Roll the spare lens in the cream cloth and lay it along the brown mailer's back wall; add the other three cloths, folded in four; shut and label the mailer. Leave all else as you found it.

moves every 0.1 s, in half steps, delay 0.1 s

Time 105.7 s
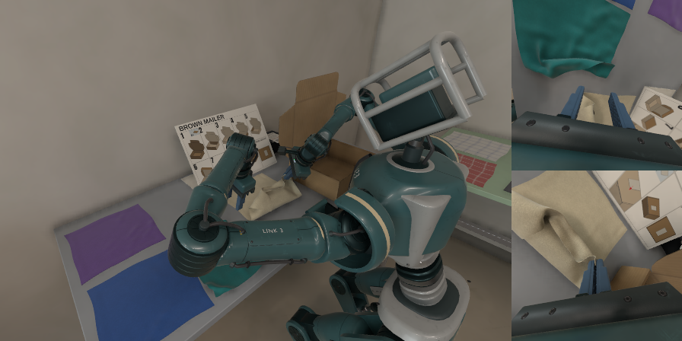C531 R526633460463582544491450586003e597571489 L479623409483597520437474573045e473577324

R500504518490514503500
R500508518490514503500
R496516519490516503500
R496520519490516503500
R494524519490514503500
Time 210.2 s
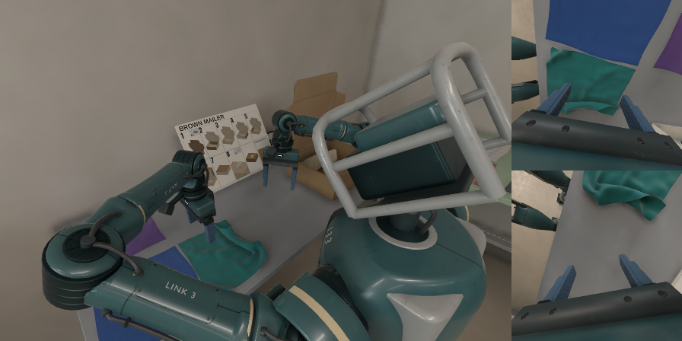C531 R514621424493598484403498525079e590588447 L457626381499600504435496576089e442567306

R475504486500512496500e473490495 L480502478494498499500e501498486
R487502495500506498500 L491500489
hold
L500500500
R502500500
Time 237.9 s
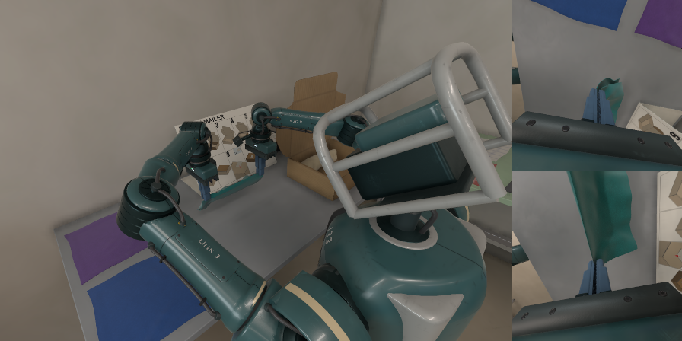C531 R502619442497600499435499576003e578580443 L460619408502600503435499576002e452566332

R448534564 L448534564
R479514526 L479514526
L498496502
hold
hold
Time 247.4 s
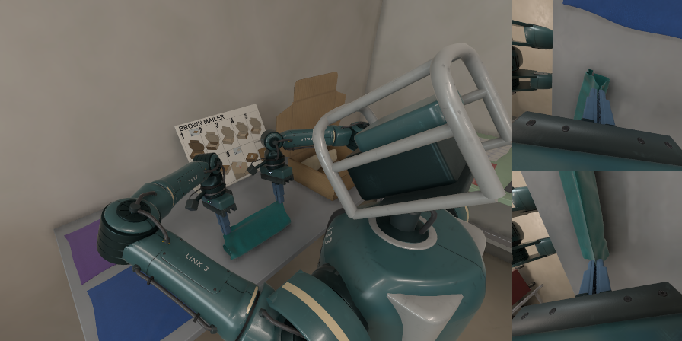C531 R517637426513597480437524574003e584588446 L474638392519597484437524573002e446573328

R479536526491500493500 L477536526491500493500
R479536526489500493500 L479536526491500493500
R479536526489500491500 L479534526489500491500
R480530524491500491500 L479530526489500493500
R482524522493500493500 L482526522491500493500
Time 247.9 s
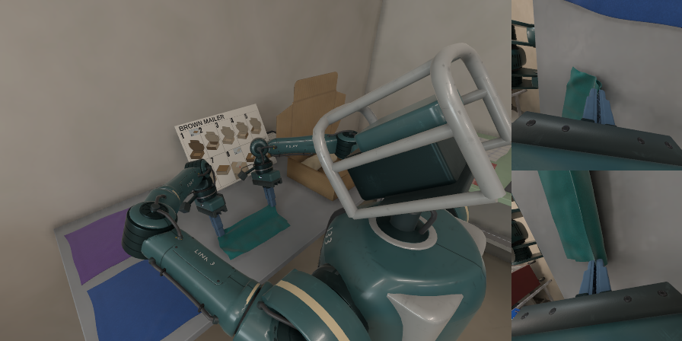C531 R510647433521593470439536571003e574594445 L467647399526593475439536571002e449583339

R486516518496500496500 L487518515495500494500
R489512511496500496500 L489512513498500496500
R495506507
hold
hold
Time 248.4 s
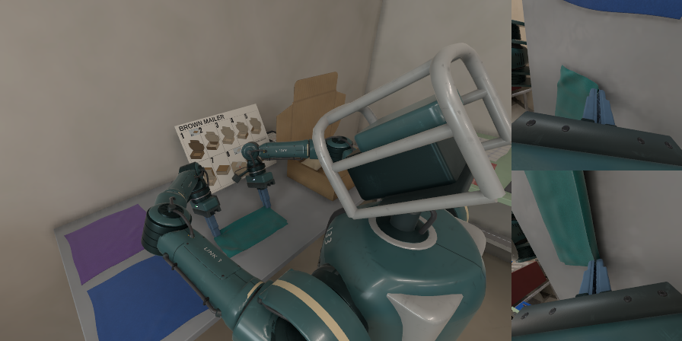C531 R507651437525590465441543569003e567598442 L464652403531590471441542569002e452589345

hold
R500498500500500500510 L498498502498500500510
R498496500500500500518 L498498502498500500518
R498496502 L498498502
R498498502500500500511 L498498502500500500510
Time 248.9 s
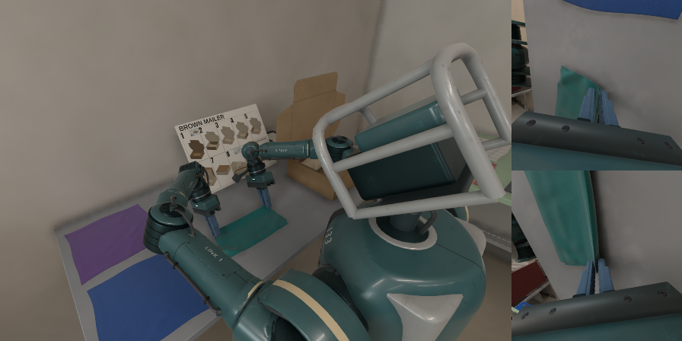C531 R507651437525590466441542569013e567597442 L464651403530590470441543568014e453589346

R498498502 L498498502
R496498504 L498498504
R493500509504500504500 L495500509504500504500
R489502513509500507500 L489502511509500507500
R488502517513500511500 L485502516513500511500
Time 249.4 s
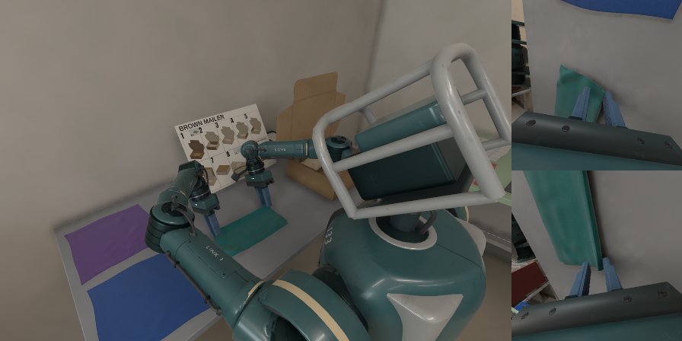C531 R505651438524591467441541569024e566597442 L463651405530591471440541569024e453589347

R484502520513500511500 L484502520515500513500
R482502520513500513500 L482500520513500513500
R482500520515498513500 L482498520513500511500
R486492520515500511500e506480501 L484494520515500511500
R487486515513500511505 L486488518513500511503
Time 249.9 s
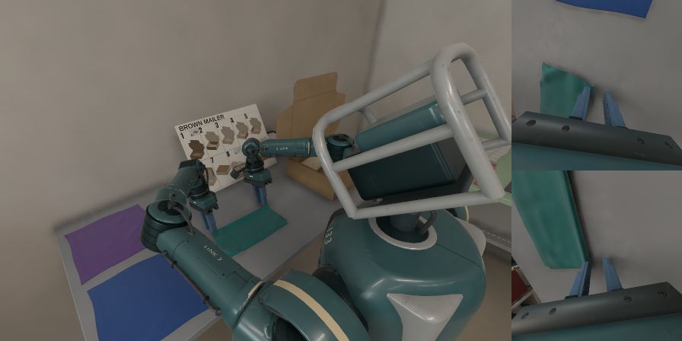C531 R501651444514597479437525573024e568595443 L458651410519597483437526573024e452587345

R493476509511500509500 L491482509509500509500
R498468502509500507513 L494478499507500505508
R500456496509502507500 L491470493507500505500
R501448492509506509504 L487460491509500505506
R503452488509516507500 L482458486509500505500
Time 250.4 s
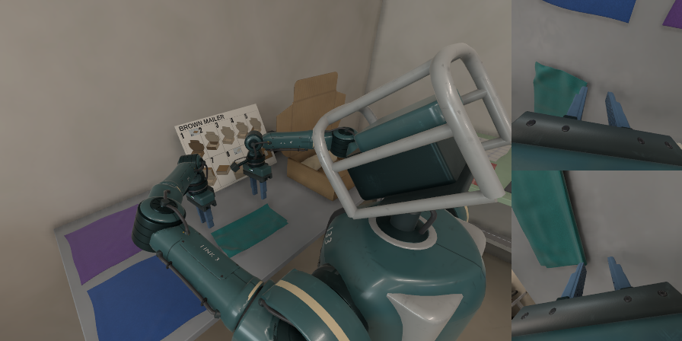C531 R499643445506599489436512575040e571589443 L455646411511599492435514575034e451582341

R502464484508524503500 L477460476507500507500e486466463
R500476482506530499500 L472470465505500506500e484470457
R502480480504532500500 L470478457502500504500
R502482478502532500500 L467484451
R500480480504534500503 L467486449500500502503
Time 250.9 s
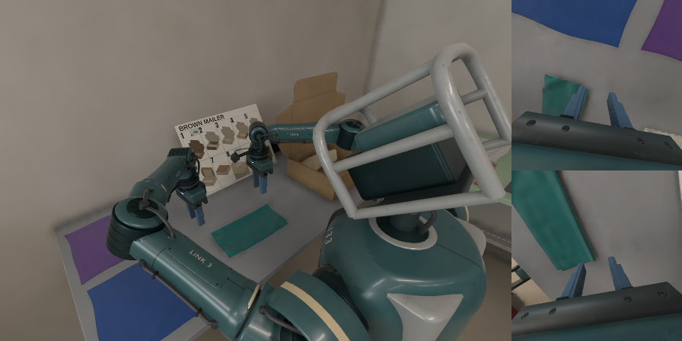C531 R500634441501600495454504589042e575583443 L449636403506600498435506576040e446574330

R500482480504534498500 L465486449500500504500
R502482480504532498500 L465486451
R502482480504532500500 L467486451500500502500
R502482480504532500500 L467486449502500502500
R498486478502534500500 L467488449500500504500
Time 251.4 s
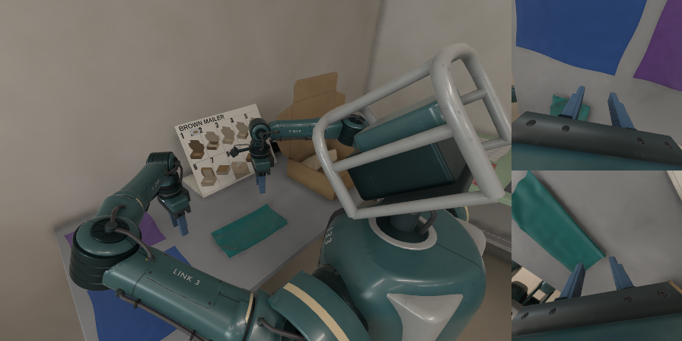C531 R501629435500600499485501599045e576579442 L440632389503600498435503576043e441572315

R494492477502534500500 L467488449500500504503e493492450
R492496477500534500500 L467488449
R487498475500534500500 L465486449500500502500
R487500473500532500500 L467490449500500502500
R487500473500532500500 L469494447
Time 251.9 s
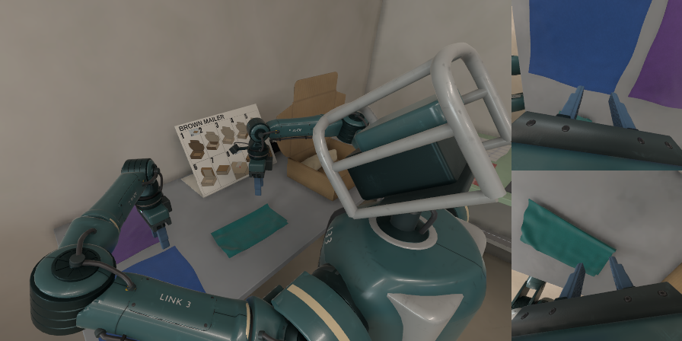C531 R499627429500600500518500598045e573576441 L430629375501600500435501576046e439572300

R487500475500534500500 L470496445
R487500475500534500500 L473498446
R487500475500532500500e485488489 L473500446
R487500475500532500500e485484487 L472500444
R487498475500534500500 L472500444
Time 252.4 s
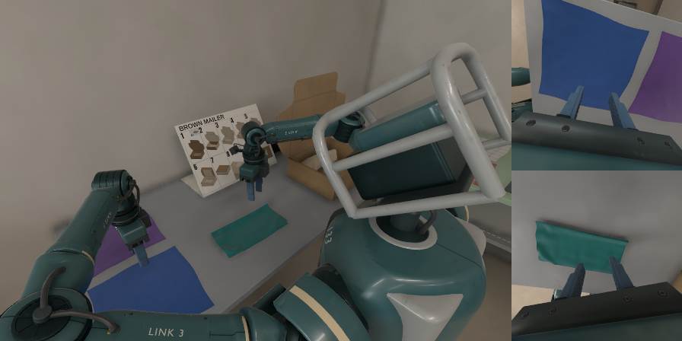C531 R496627421500600500548500588045e569574438 L422628359500600500435500576046e438575286

R487500475500534500500 L473500446
R488500477500530500500 L475500450
R490500479500526500500 L480500458e507508465
R492500485500520500500 L485500467e506504475
R495500490500512500500 L488500477
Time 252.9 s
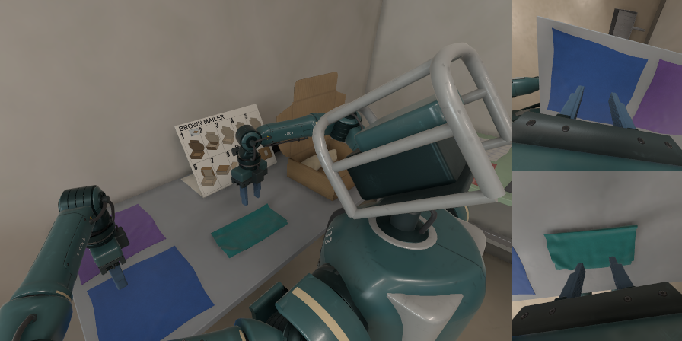C531 R492627415500600500572500570045e565571435 L415628345500600500435500576046e439579275

R498500496500506500500
hold
L500500500
hold
R500506498500500500505
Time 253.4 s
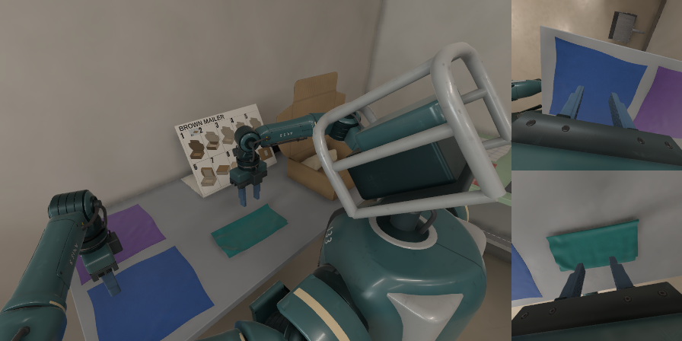C531 R492627413500600500576500565045e564570435 L414628342500600500435501576046e440580272

R498534496500502500500
R497564494500504500509
R495576492500504500500
R495576492500504500500
R497576492500504500500
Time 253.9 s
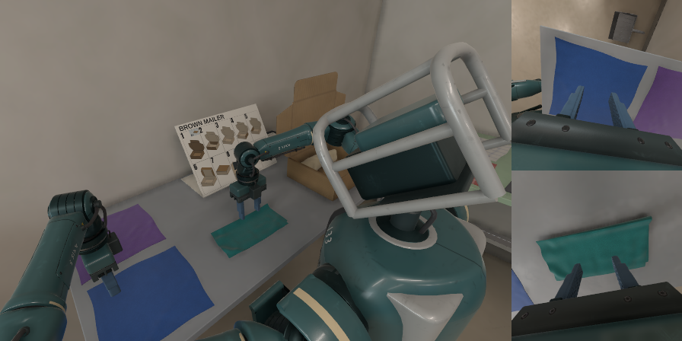C531 R491640412500600500578500563054e562576436 L414628342500600500435501576046e440580272

R498572496
R498548498
R500524500
R500512500
R500506500
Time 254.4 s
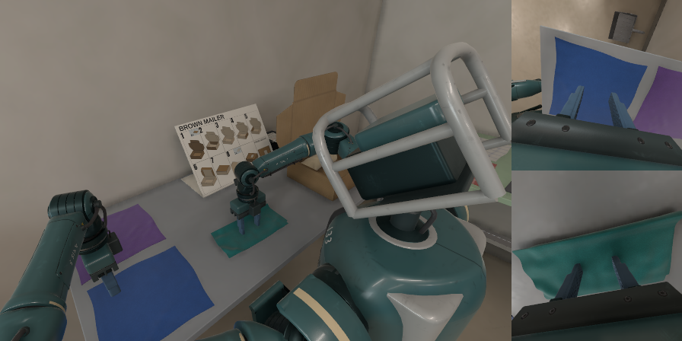C531 R490654411500600500578500562054e560583437 L414628342500600500435501576046e440580272

R500506500
hold
R500506500500500500493
hold
R502506500
hold
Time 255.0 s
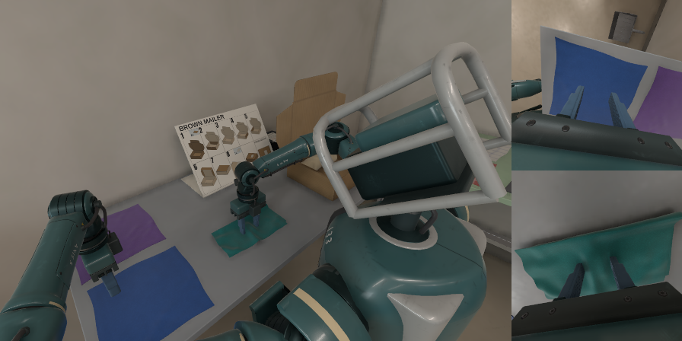C531 R490654411500600500578500562047e560583437 L414628342500600500435501576046e440580272

hold
R502506500500500498493
hold
R502506498
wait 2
R502506500500500500493
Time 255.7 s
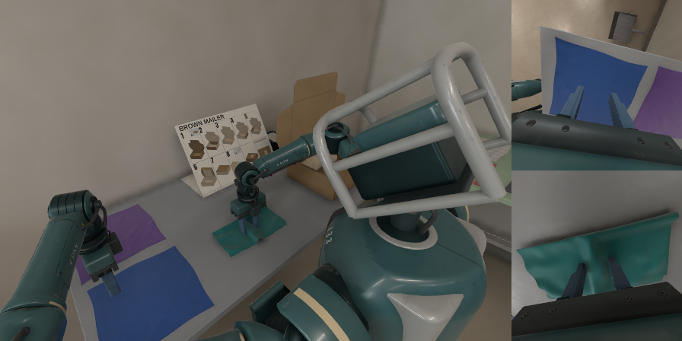C531 R490654411500600500579500562040e560583437 L414628342500600500435501576046e440580272

hold
R502506500
hold
R502506500500500498493
R502506498
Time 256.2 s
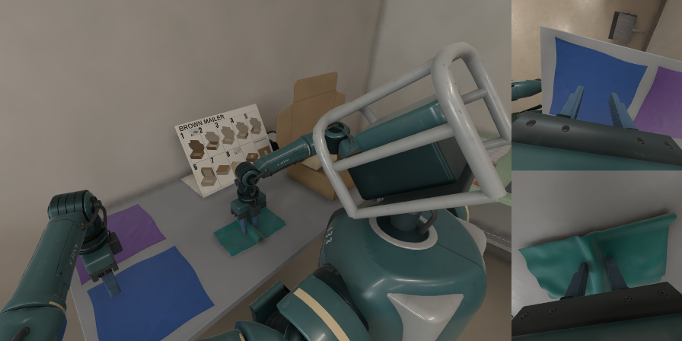C531 R491654411500600500579500562029e560583437 L414628342500600500435501576046e440580272

R502506498
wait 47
R502506500500500498493
hold
R504506498500498500493
hold
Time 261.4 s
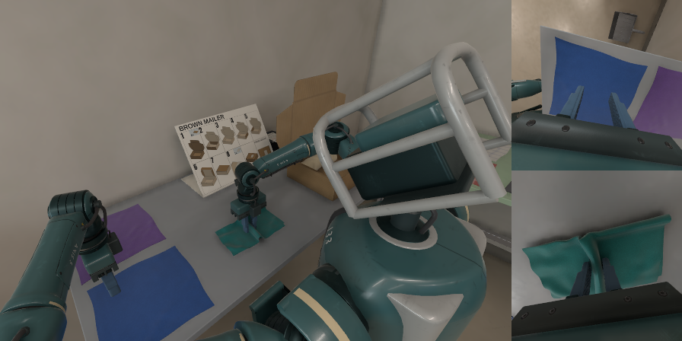C531 R491654411500600500579500562020e560583437 L414628342500600500435501576046e440580272

R502506500500500498500
hold
R502506500500500498493
hold
R502506500
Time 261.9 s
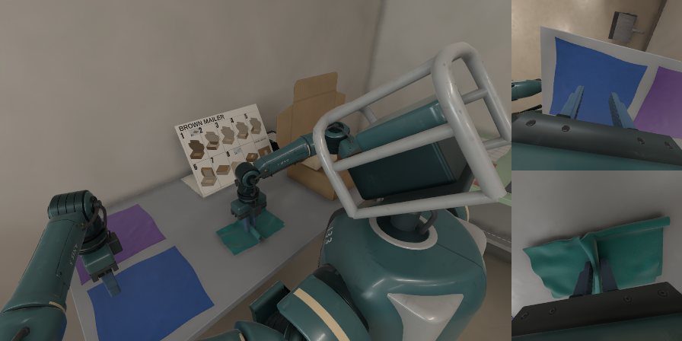C531 R491654410500600500579500562013e560583437 L414628342500600500435501576046e440580272

hold
R502506500500500500495
hold
R504506500500500498497
hold
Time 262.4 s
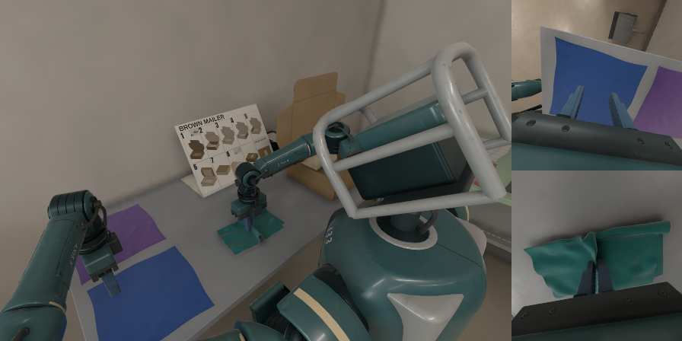C531 R491654410500600500579500562004e560583437 L414628342500600500435501576046e440580272

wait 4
R504506500
hold
R502506500
hold
hold
R502494500
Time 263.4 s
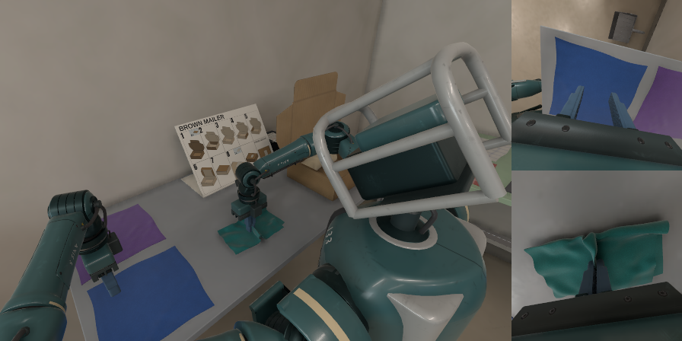C531 R491654410500600500579500562003e560583437 L414628342500600500435501576046e440580272

R502482500
R500464500
R500448500
R502438504
R505432506
